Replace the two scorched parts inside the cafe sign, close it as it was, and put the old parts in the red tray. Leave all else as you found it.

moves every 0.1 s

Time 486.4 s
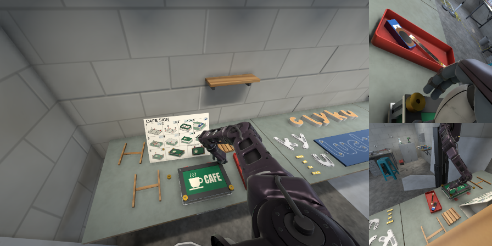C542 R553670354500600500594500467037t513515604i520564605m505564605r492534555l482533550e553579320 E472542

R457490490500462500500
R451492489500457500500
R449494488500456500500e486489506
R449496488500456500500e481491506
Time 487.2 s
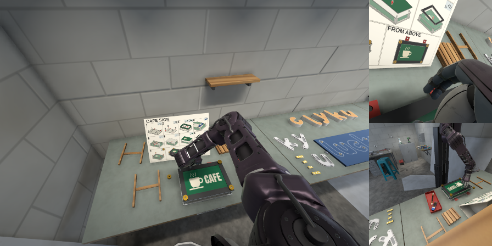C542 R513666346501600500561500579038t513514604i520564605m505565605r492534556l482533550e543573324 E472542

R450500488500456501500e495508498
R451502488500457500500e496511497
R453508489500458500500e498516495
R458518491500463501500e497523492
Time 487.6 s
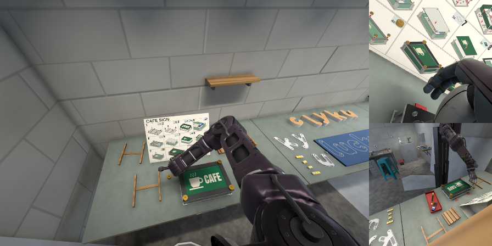C542 R495667342501600500509500600038t513514604i520564605m505565605r492534556l482533550e540577323 E472542

R465531493500469501500
R474536494500476501500
R482531496500484500500
R491520498500492500500
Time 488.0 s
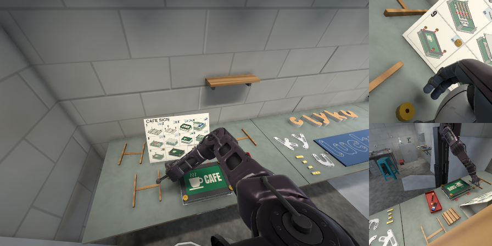C542 R480681339500600500465500594038t513514604i520564605m505565605r492534556l482533550e534587318 E472542

R497509499500497501500
hold
hold
R500500499
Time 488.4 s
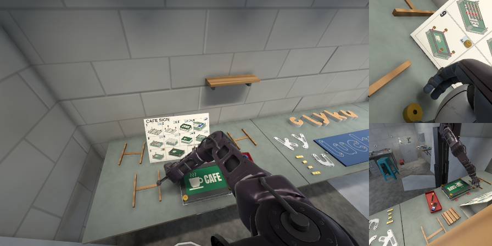C542 R480683339500600500463500593038t513514604i520564605m505565605r492534556l482533550e534589318 E472542

hold
hold
R499500499
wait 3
R500504499
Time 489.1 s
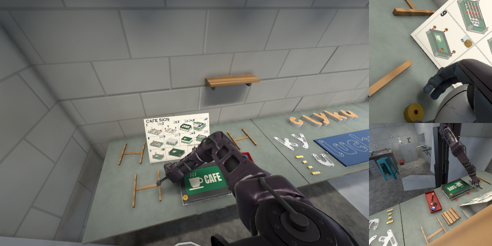C542 R479684339500600500463500593038t513514604i520564605m505565605r492534556l482533550e534589317 E472542

R500510499
R499514499
R499515499
R499512499
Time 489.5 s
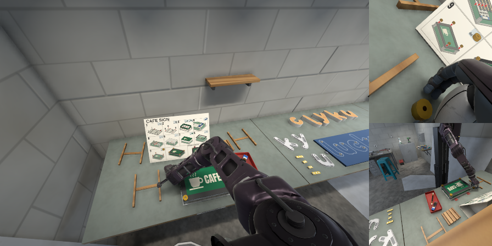C542 R479690339500600500463500593038t513514604i520564605m505565605r492534556l482533550e532593315 E472542

R500508499
hold
hold
hold
Rt500505500i500496500m500496500
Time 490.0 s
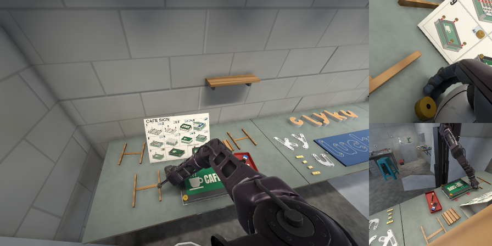C542 R479691339500600500463500593038t513514604i520564605m505565605r492534556l482533550e531595314 E472542

hold
Ri500496500m500496500
Rt500503500i500496500m500496500
Rt500503500i500496500m500496500
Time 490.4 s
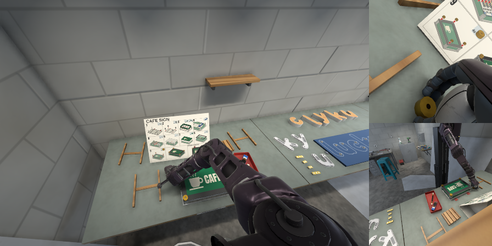C542 R479691339500600500463500593027t513519604i520559605m505559605r492534556l482533550e531595314 E472542

Rm500496500
Rt500503500i500496500m500496500
Rt500503500m500496500
Rt500501500i500496500m500501500
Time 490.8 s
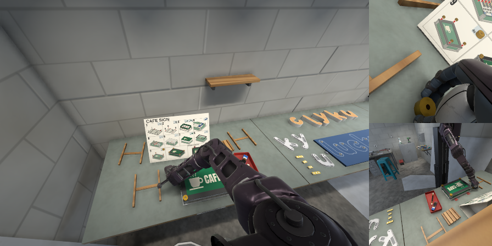C542 R479691339500600500463500593022t513521604i520555605m505556605r492534556l482533550e531595314 E472542

Rt500498500i500496500m500501500
Rt500503500i499500500m500498500
Rt501509498i499498499m500495499r500500498l500500498
Rt501510498l501500498
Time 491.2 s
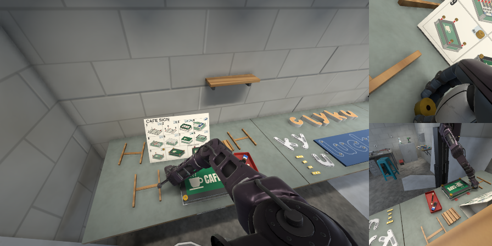C542 R479691339500600500463500593021t513522604i520554605m505556605r492534555l482533549e531595314 E472542

Rt500508498r500500497
Rt500508498i500497499m500496498l501500498
Rt500509498m500495498r500500498
Rr500500498l500500498
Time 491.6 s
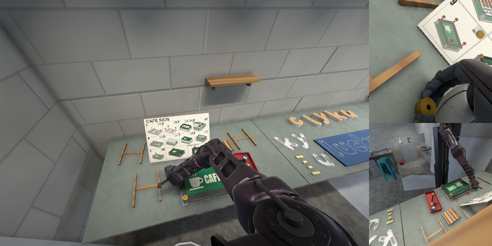C542 R479691339500600500463500593020t513523604i520554605m506556605r492534552l483533547e531595314 E472542

Rt500510498i499496499m499494498r500500498l500500498
Rr500500498
R499498499
R499496499r500500498l500501498
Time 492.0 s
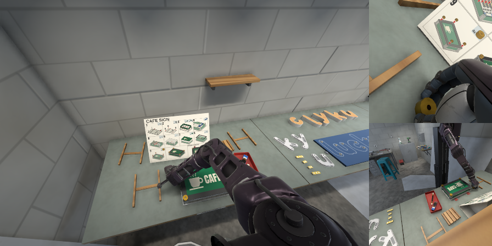C542 R479691339500600500463500593019t513523604i520554605m505556605r492533550l482533545e531595314 E472542

R500493499
R501488499500499500500
R502481500500495500500
R504473501500490500500r500501499l500501499
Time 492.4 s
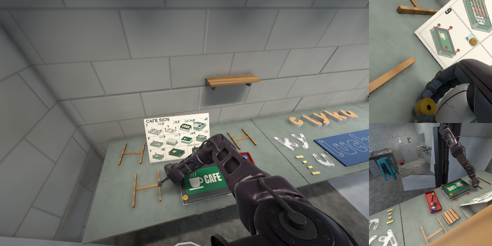C542 R480685339500600500458500591019t513523604i520554605m505556605r492533549l482534544e534591316 E472542

R508468501500484499500e526474513
R512466502500478500500e531471512
R514468503500472500500t500511497m500493498r500501499e529467511
R516475502500468500500t500513496i499495499m500492497e523468509
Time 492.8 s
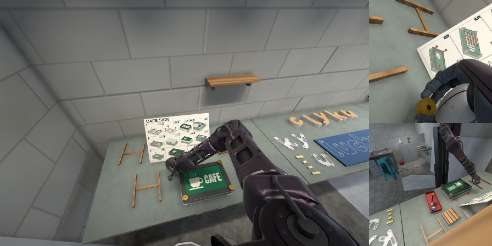C542 R485671341500600500430500571019t513523604i520554605m505555605r492535548l482535543e545579321 E472542

R517483502500466500500t500514496e520474505
R517492503500466500500i499494499m500491497r499501499e514485502
R517499504500467500500
R516504503499468500500
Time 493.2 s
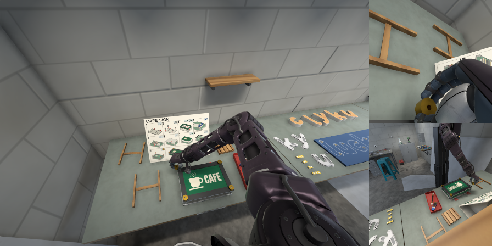C542 R492669342500600500404500529018t512523604i519553605m505555605r491536547l482535543e552572322 E472542

R514506502499473500500
R510507500500480500500
R506506499500488500500
R502503499
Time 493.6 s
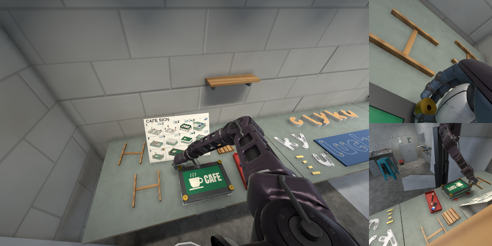C542 R496671343500600500400500504018t512523604i519553605m505555605r491536547l482535543e553575321 E472542

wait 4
R499499499
hold
R499499499
hold
hold
R500501497
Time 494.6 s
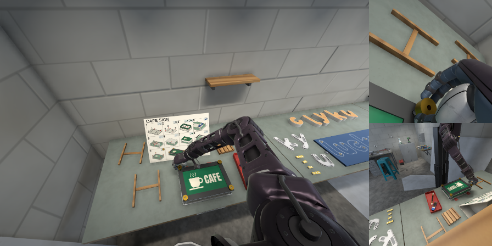C542 R496671343500600500400500504018t512523604i519553605m505555605r491536547l482535543e553576321 E472542

R500503496
R500504497
R499503499
R499503499
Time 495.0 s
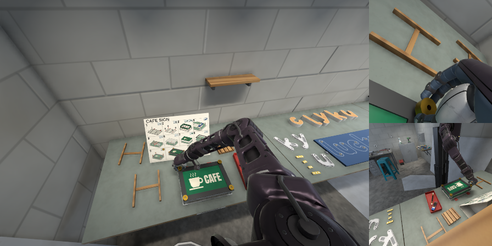C542 R496673342500600500400500504018t512523604i519553605m505555605r491536547l482535543e553577321 E472542

R500504499
R500503499
R499502499
hold
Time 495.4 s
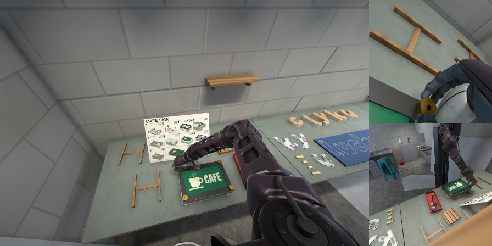C542 R496675342500600500400500504018t512523604i519553605m505555605r491536547l482535543e552578320 E472542

hold
R499500499500522500500
R499500499500545500500
R500499499500556499500t500513497i500496499m500493498r500501500
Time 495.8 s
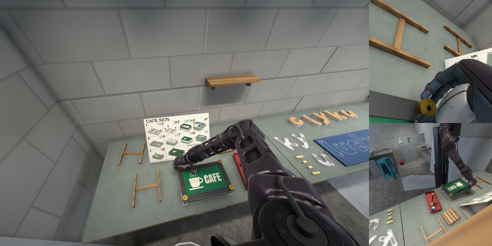C542 R496675342499600500406499535018t512523604i519553605m505555605r491536547l482535543e555578320 E472542

R500499500500557499500
R500500500500557499500m500492497e497517494
R500500500501557500500t501512497i499496499
R501500499501557499500e480521495
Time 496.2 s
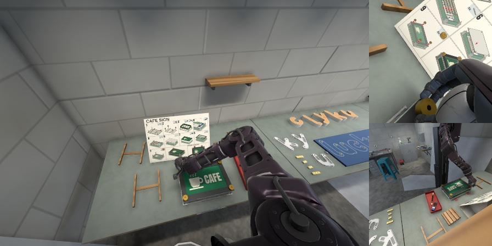C542 R496675343499600499462500593019t511523604i520553605m505556606r491536547l482535543e555584317 E472542

R501500499500556499500
R501500499500556499500e469519495
R501500498500557499500e460510499
R501501497500557499500e446492507
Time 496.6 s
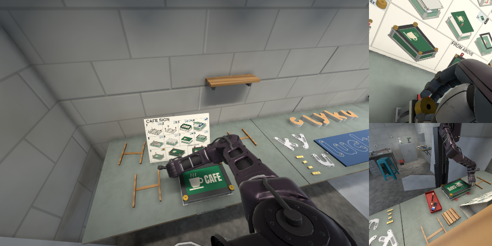C542 R496675343499600499542501591019t512524604i520554606m505556606r491536547l482535543e542591316 E472542

R501500498500556499500t500510497i499494498e441482508
R501499498500556499500e446485502
R501499498500557499500e453493495
R501499498500557499500e457500490
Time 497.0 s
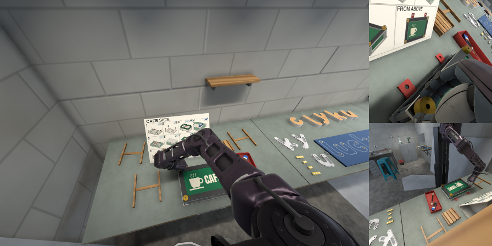C542 R497675343500600500595500531019t514523604i521554605m505555606r491536547l482535543e520585317 E472542

R500500497500554499500t499508498i499496499m500494498
R498499498500538500500t499504500i500499500m500499500
R498499498500518501500t499500500i500502500m500502500e483501493
R498499498501486501500t500498500i500504500m500504500
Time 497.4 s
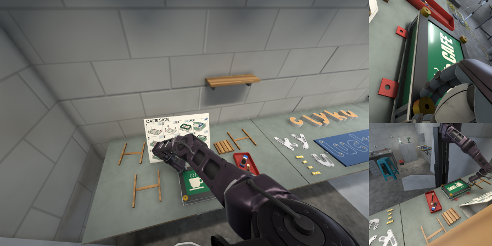C542 R497675342500600499597500476021t515521605i521555606m505555606r491536547l482535543e509587312 E472542

R499499500501459500500t499498500i500503500m500504500e511481514
R500499501500446500500
R500500500500442500500t500499500i500502500m500502500r500499501l500500501e526487514
R500500499500441500500t499500500i499501500l500499503e537496512
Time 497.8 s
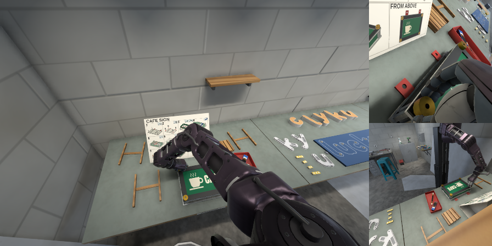C542 R497675343501600500590499544027t514520605i521558605m505559606r491536547l482535543e516579319 E472542

R498499499500442501500r500498505e545502509
R498499499500442501500r500499503l501498504e552506505
R499500498500442501500m500499500r500498504l500500503e560512499
R500499499501442501500r500499504e558507496
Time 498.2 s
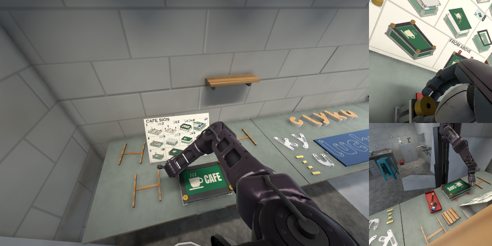C542 R496675343500600499526501596027t513520605i520559605m505560606r491534551l482533547e536582321 E472542

R500499500501441501500r500500504l500500501e551500495
R500499500500442500500l501500501e541495496
R500500499500442500500
R500500500501442501500l500500501
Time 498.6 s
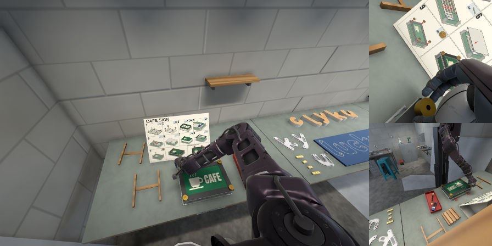C542 R496674343500600500445500583027t513520605i520559605m505559606r492534555l482534549e553580320 E472542

R500500500500441501500
R500500500500443500500
R501500500500446500500
R501500501500445500500e484511499
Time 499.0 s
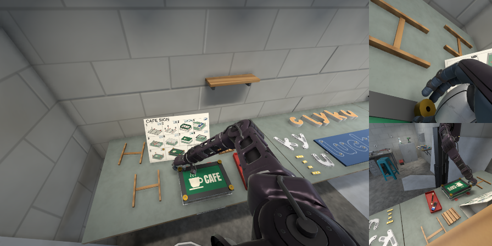C542 R496675343500600500401500515027t513519605i520559605m505559606r492534555l481533549e553578320 E472542

R500500501500443499500t499502500i500495500m500495500l501499501
R500500500500442499500m500494500
R499499499499445500500i500494500m500494500
R499499499499460500500i500494500
